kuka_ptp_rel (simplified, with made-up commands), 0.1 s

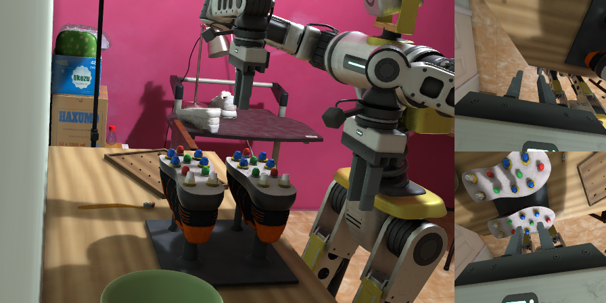R joints 103 23 -84 106 -75 97 -88, 367 -38 1107, 0 0 -100, -13 -99 0, 30. L joints 51 83 -38 123 -87 103 30, 330 359 1047, 0 0 -100, -14 -99 0, 30. Torso joints 453. Base. Camera 892 1043 1350, -41 -87 -28, -91 39 12

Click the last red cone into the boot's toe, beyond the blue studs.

R: PTP_REL {A1 0.19, A2 -0.43, A3 0.12, A4 -0.72, A5 0.15, A6 0.22, A7 -0.22}
